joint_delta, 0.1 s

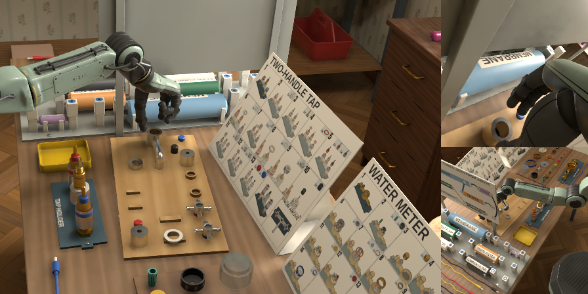R joints -35 26 72 7 -62 -11, 608 416 80, -1 -1 -100, 71 70 -1, 52, tips 20 20 149, 31 92 151, 8 92 150, -13 48 79. Torso joints 757. Base. Camera 620 -978 929, 10 83 -55, 99 -6 9

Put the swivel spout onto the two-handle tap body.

R502502481508522492499t500500500i500500500m500500500r500500500 B500500500
